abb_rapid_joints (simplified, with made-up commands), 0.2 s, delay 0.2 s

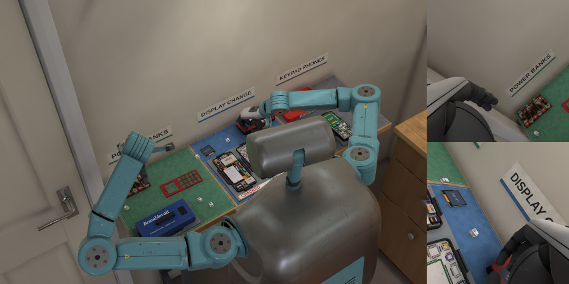R joints 91 52 -93 106 58 -52 39, 559 -202 44, 4 -2 -100, 91 41 3, 5, tips 18 33 107, 18 61 108, 7 44 74. L joints 121 69 -67 123 91 -101 52, 413 299 324, 0 0 -100, -100 0 0, 96, tips 15 12 123, 21 -106 124, 4 -106 125. Torso joints 284. Base. Camera -590 612 1551, 58 -33 -74, -53 -84 -4
T_ROB_R: MoveAbsJ [90.6,52.3,-92.5,105.7,58.1,-51.5,39.0], v10, fine, tool0;
T_ROB_R: g_MoveTo 4.8;
T_ROB_R: Set_thumb [17.5,32.6,106.8];
T_ROB_R: Set_index [17.9,61.1,108.3];
T_ROB_R: Set_middle [6.7,43.7,73.9];
T_ROB_L: MoveAbsJ [120.7,69.4,-66.9,122.8,90.8,-100.7,52.5], v10, fine, tool0;
T_ROB_L: g_MoveTo 96.0;
T_ROB_L: Set_thumb [15.2,12.0,123.1];
T_ROB_L: Set_index [21.2,-105.7,124.2];
T_ROB_L: Set_middle [4.1,-106.2,125.3];
Set_torso [284.4];
Set_base [0.0,0.0,0.0];

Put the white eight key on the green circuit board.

T_ROB_R: MoveAbsJ [88.5,37.0,-91.6,94.4,49.3,-58.7,58.4], v400, fine, tool0;
T_ROB_R: g_MoveTo 4.9;
T_ROB_R: Set_thumb [17.5,33.0,106.9];
T_ROB_R: Set_index [18.3,61.1,108.3];
T_ROB_R: Set_middle [6.7,43.8,74.1];
T_ROB_L: MoveAbsJ [120.7,69.3,-66.8,122.8,90.8,-100.7,52.5], v10, fine, tool0;
Set_base [0.1,0.0,0.0];
